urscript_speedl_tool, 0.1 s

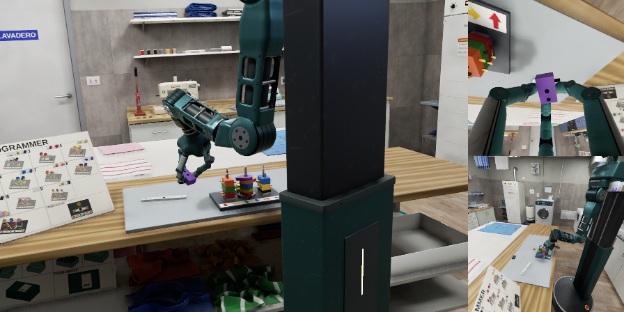R -162 341 1232, -30 88 36, -95 -27 -14, 31, tips 0 -24 152, 22 13 152, -19 11 152. Base. Camera 473, -1 23 97, 100 5 0

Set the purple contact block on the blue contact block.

speedl(in_tool([-0.075, -0.082, -0.066, -0.35, -0.56, 1.64]), a=5)
rq_move(227)
set_thumb([0.000, 0.012, -0.004])
set_index([-0.020, -0.010, -0.010])
set_middle([0.022, -0.016, -0.008])
set_base([0.000, 0.000, 0.00])
